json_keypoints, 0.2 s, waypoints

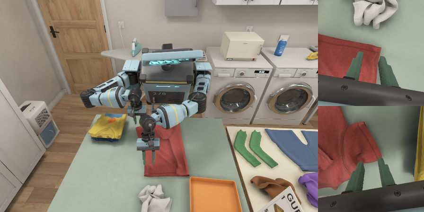R 374 -168 74, 0 2 -100, 7 -100 -2, 29. L 664 -69 74, 46 5 -89, 8 -100 -1, 32. Base. Camera 1199 30 869, -78 -6 -62, -7 100 -1
{"right": {"points": [373.6, -169.8, 193.7, 372.1, -143.7, 74.1, 375.6, -192.2, 73.3]}, "left": {"points": [609.3, -74.7, 180.6, 666.1, -95.0, 73.6, 662.1, -42.9, 74.4]}, "base": [0.0, 0.0, 0.000]}

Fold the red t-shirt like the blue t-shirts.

{"right": {"points": [373.5, -168.6, 193.8, 372.0, -142.5, 74.2, 375.6, -191.0, 73.5]}, "left": {"points": [609.6, -73.6, 180.9, 666.1, -94.0, 73.7, 662.1, -41.9, 74.5]}, "base": [0.0, -8.0, 0.000]}
